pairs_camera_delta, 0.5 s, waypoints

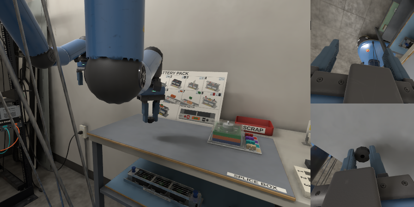R -19 56 614, -3 98 21, 91 -6 42, 30. L -394 -116 937, -3 98 20, 94 9 -32, 94. Base. Camera 261, 3 -98 -20

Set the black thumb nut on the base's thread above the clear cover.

R: position x=+110 y=-30 z=-9 rotation rx=+0.7 ry=-32.5 rz=-7.1 grip=-12 | L: position x=+0 y=+0 z=+0 | base forward=+0 left=+0 turn_left=+0.0
